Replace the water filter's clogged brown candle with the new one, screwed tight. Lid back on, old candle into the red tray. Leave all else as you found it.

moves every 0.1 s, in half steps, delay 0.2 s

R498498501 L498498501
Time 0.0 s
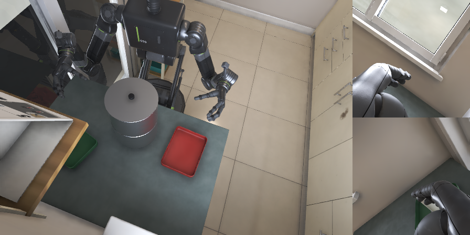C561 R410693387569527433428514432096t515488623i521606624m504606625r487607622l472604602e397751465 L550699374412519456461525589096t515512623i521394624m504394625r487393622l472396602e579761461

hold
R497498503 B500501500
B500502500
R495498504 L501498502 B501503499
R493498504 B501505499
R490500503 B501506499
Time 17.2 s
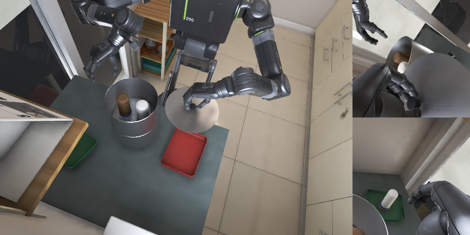C561 R451665382491598481413483453066t515506624i524587626m506587625r490540566l478539560e422648454 L537678359480596479589509455017t514468624i521436626m504436626r488441622l472439609e623673387

R547504502503502495500e514462473 L504606502e521542534
R544500502503502495500e513466476 L506602500e517538533
R541502502503502495500e516470476 L504606502
R534502503e513476478 L504606502
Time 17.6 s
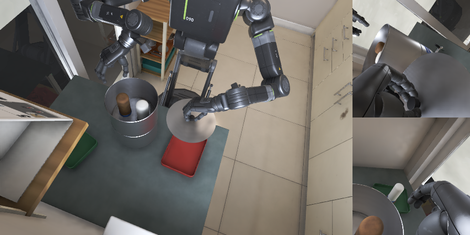C561 R460667382495599484412488455066t515506624i524587626m506587625r490540566l478539560e424639448 L538701358480596479589509455017t514468624i521436626m504436626r488441622l472439609e628682394

R528500502502502496500e513484481 L503602503
R525502502e511484485 L504600502
R520500502503500497500e511482488 L504586502
R515500503502500499500e506486492 L504570502e496526520
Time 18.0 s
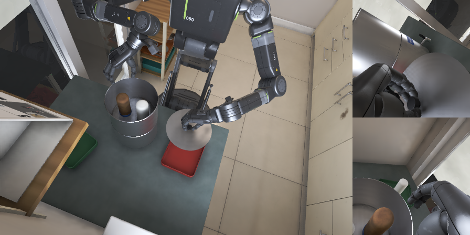C561 R467667382497599485411491456066t515506624i524587626m506587625r490540566l478539560e427635445 L539723358480596479589509455017t514468624i521436626m504436626r488441622l472439609e628689401

R511496504e505488493 L503546503e494512515
R507494502e503484497 L500524500e496500511
R503504503502500499500e502494499 L500516503e498506504
Le501502502
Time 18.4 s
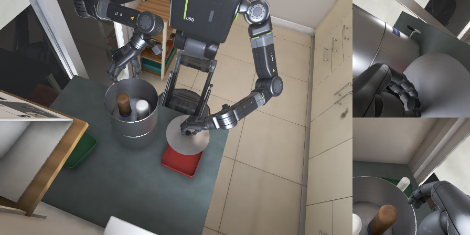C561 R469668382497599486411491456066t515506624i524587626m506587625r490540566l478539560e428632443 L539734358480596479589509455017t514468624i521436626m504436626r488441622l472439609e628693404

hold
hold
hold
hold
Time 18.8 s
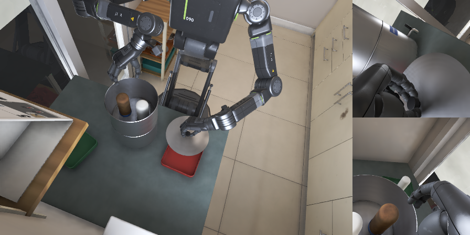C561 R469668382498599486411492456066t515506624i524587626m506587625r490540566l478539560e428632443 L539735358480596479589509455017t514468624i521436626m504436626r488441622l472439609e628693404

hold
R498498501 L498498501t501486495i500510496m500506497
hold
hold
hold
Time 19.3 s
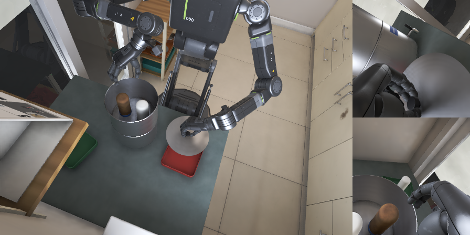C561 R469668382498599486411492456066t515506624i524587626m506587625r490540566l478539560e428632444 L539735358480596479589509455017t514468624i521437625m504436625r488441622l472439609e627693404

R498500501500508500500t500503500i500498500m500497500e506488495 L502484493498496501500
R499504498502518499500i500499500m500498500r500500499l501500499e512474490 L504468480498494501500
R496506493503534497500t500509500i500497500m500496500r500500498l501500498e525468476 L512446461500490500500
R494508490503546497500t500501500i500501500m500499500r500499500l501500500e534464469 L517430446500486500500
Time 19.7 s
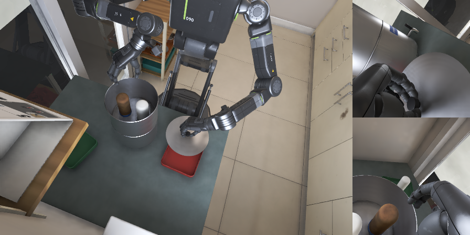C561 R469668382498599486409492459063t515508624i523586626m506586625r490540566l478539560e429630443 L539733357480596478590509456017t513468624i521438625m504436625r488441622l472439609e627693403

R494510487505554496500t500507500i500496500m500496500r500500499l500500499e538458468 L520414434500482500500
R494512487505556496500t500497500i500499500m500499500r500500501l500500501e541460468 L518414435500482500500
R492510488503558495500m500501500e542464469 L518412435500482500500
R491510489503558495500t500496500e542472469 L517412433500482500500i499508498
